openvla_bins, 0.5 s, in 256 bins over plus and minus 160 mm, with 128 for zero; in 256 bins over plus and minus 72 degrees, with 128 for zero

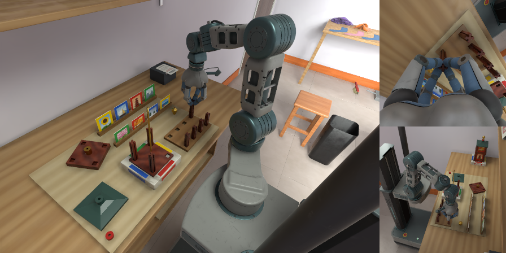R 12 -117 908, -8 72 69, -55 54 -64, 9, tips 0 -13 157, 15 0 157, 0 15 157, -14 0 157. Base. Camera 655, 8 -72 -68

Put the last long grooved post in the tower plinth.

115 149 86 128 128 128 0 128 128 128 128 128 128 128 128 128 128 128 128 128 128 128
